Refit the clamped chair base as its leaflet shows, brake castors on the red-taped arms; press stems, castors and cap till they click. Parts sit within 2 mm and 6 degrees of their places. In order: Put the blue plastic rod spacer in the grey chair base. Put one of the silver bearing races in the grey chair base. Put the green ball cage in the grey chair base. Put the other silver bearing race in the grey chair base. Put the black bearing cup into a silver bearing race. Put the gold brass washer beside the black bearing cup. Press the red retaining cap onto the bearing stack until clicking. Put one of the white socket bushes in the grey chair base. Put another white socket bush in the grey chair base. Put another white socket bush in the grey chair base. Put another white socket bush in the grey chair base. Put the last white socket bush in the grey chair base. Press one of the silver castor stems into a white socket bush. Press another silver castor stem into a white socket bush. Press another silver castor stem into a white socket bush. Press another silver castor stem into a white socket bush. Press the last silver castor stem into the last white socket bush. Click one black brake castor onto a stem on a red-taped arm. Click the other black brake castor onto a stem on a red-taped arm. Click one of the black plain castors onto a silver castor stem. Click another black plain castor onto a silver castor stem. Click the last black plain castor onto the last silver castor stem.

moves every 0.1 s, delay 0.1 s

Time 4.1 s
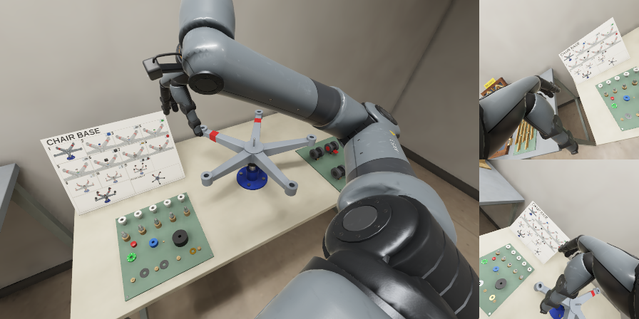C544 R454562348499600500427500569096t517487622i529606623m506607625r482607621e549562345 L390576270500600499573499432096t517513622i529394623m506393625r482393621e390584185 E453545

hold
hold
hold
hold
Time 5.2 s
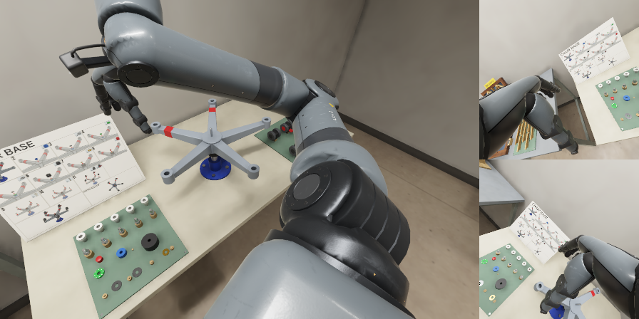C546 R447562345499600499424500565096t517487622i529606623m506607625r482607621e543562348 L388575265500600499577499436096t517513622i529394623m506393625r482393621e393583180 E450546

E618500
E622500
E607500
E577500
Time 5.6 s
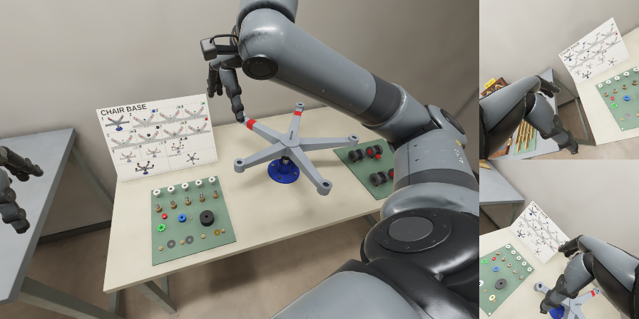C546 R508562356499600500463500593096t517487622i529606623m506607625r482607621e593561313 L418575313500600499537499407096t517513622i529394623m506393625r482393621e382583235 E478546

hold
hold
hold
hold
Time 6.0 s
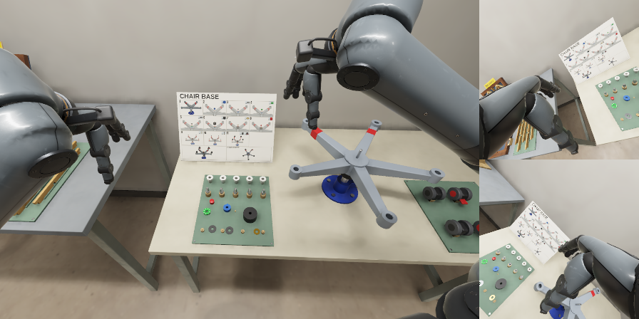C546 R533562351499600500483500598096t517487622i529606623m506607625r482607621e608562292 L436575327500600499518499402096t517513622i529394623m506393625r482393621e385583259 E490546

hold
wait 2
B500500499
B500500495
B500500488
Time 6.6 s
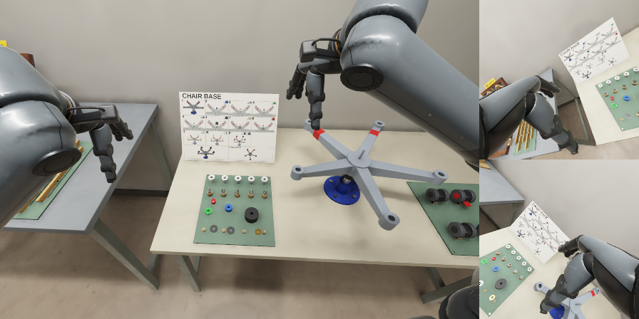C546 R533562351499600500483500599096t517487622i529606623m506607625r482607621e608562292 L436575328500600499518499402096t517513622i529394623m506393625r482393621e385583259 E490546

B500500480
B500500474
R502500500 B500500468
L501500500 B500500462
